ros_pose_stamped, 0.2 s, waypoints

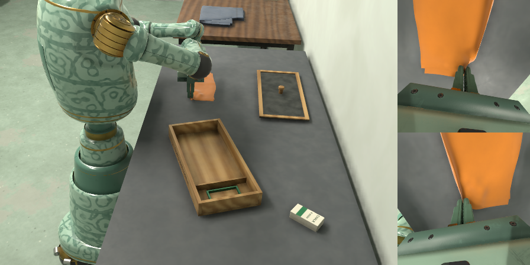R 395 71 15, -1 1 -100, 95 -31 -1, 2. L 471 271 15, -1 -2 -100, -95 30 0, 4. Base. Camera -89 -1422 897, 27 78 -57, 95 -32 2
right_pose: {position: {x: 0.3952, y: 0.0710, z: 0.0150}, orientation: {x: -0.810, y: -0.587, z: 0.001, w: 0.004}}
right_gripper: {position: 0.0023}
left_pose: {position: {x: 0.4709, y: 0.2705, z: 0.0148}, orientation: {x: 0.590, y: -0.807, z: 0.005, w: 0.009}}
left_gripper: {position: 0.0044}
base: {forward: 0.0000, left: 0.0000, turn_left: 0.000}

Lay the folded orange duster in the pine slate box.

right_pose: {position: {x: 0.4045, y: 0.0691, z: 0.0342}, orientation: {x: -0.810, y: -0.586, z: 0.001, w: 0.000}}
right_gripper: {position: 0.0000}
left_pose: {position: {x: 0.4774, y: 0.2683, z: 0.0340}, orientation: {x: 0.591, y: -0.807, z: 0.003, w: 0.007}}
left_gripper: {position: 0.0063}
base: {forward: 0.0001, left: 0.0001, turn_left: 0.000}
